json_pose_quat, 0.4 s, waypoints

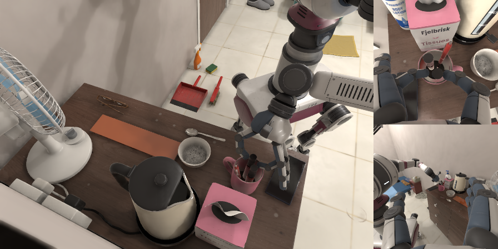R 512 -203 410, -5 100 -7, 100 5 4, 126, tips 0 -75 145, 23 74 147, 0 74 147, -23 74 147. L 536 420 108, 54 34 -77, 50 -87 -3, 25, tips 0 22 128, 23 -92 138, 0 -20 130, -23 -90 138. Camera 764 627 676, -17 -56 -81, -93 35 -5
{"right": {"position": [0.512, -0.203, 0.410], "rotation": [0.484, -0.492, -0.541, -0.481], "gripper": 0.126, "thumb": [0.000, -0.075, 0.145], "index": [0.023, 0.074, 0.147], "middle": [0.000, 0.074, 0.147], "ring": [-0.023, 0.074, 0.147]}, "left": {"position": [0.536, 0.420, 0.108], "rotation": [0.099, -0.911, -0.240, -0.321], "gripper": 0.025, "thumb": [0.000, 0.022, 0.128], "index": [0.023, -0.092, 0.138], "middle": [0.000, -0.020, 0.130], "ring": [-0.023, -0.090, 0.138]}}

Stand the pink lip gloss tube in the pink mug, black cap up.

{"right": {"position": [0.512, -0.203, 0.409], "rotation": [0.484, -0.492, -0.541, -0.480]}, "left": {"position": [0.533, 0.418, 0.138], "gripper": 0.056, "thumb": [0.000, 0.038, 0.135], "index": [0.023, -0.101, 0.130], "middle": [0.000, -0.038, 0.138], "ring": [-0.023, -0.102, 0.130]}}
